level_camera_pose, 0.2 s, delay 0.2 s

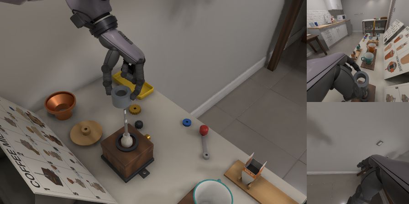R 649 285 955, 0 100 0, -13 0 99, 96, tips 15 -12 123, 26 105 124, 5 106 125, -16 106 122, -40 102 103. L -62 446 482, -13 88 -45, -99 -7 13, 26, tips 15 -17 125, 23 -72 125, 5 -45 63, -12 -43 55, -28 -40 51. Base. Camera 1455, 1 70 71, 100 -2 0
R662571489500600500487500599096t500500500i500500500m500500500r500500500l500500500 L485612371487588455401493513026t500500500i500500500m500500500r500500500l500500500 B500500500

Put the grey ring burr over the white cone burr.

R663571489500600500487500599096 L485625368487588455401493516011t502488498i499512497
